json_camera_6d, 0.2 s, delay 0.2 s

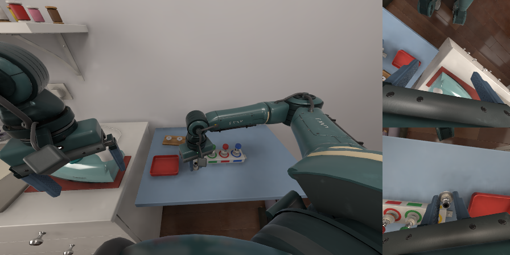R 17 152 504, 1 79 61, -92 24 -30, 28. L -215 104 273, 0 80 61, -88 29 -38, 110. Base. Camera 495, 0 -80 -61
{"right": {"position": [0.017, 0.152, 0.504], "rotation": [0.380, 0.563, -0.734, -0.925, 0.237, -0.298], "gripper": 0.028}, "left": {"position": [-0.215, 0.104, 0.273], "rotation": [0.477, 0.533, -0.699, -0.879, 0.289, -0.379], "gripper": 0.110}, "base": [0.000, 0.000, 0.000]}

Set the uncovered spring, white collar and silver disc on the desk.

{"right": {"position": [0.016, 0.198, 0.529], "rotation": [0.380, 0.562, -0.735, -0.925, 0.233, -0.300], "gripper": 0.021}, "left": {"position": [-0.215, 0.104, 0.273], "rotation": [0.477, 0.533, -0.699, -0.879, 0.289, -0.379], "gripper": 0.110}, "base": [0.000, 0.000, 0.000]}
